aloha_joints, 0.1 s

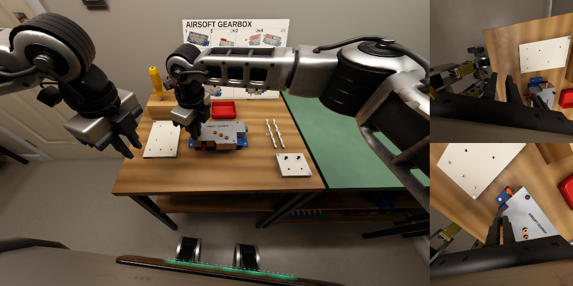R joints 89 -4 -95 75 -89 85 12, 418 98 85, 0 0 -100, 92 -39 0, 8. L joints 86 65 -77 137 -84 98 -34, 300 220 152, 0 0 -100, 96 -27 0, 19. Torso joints 371. Base. Head 6 52. Camera 115 8 437, 61 6 -79, 11 -99 0
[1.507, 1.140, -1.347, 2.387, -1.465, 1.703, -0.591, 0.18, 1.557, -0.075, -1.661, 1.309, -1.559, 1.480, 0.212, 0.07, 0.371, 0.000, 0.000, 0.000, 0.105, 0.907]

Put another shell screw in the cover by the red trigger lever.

[1.507, 1.140, -1.347, 2.387, -1.465, 1.703, -0.591, 0.18, 1.547, -0.076, -1.669, 1.307, -1.567, 1.471, 0.212, 0.00, 0.371, 0.000, 0.000, 0.000, 0.104, 0.907]
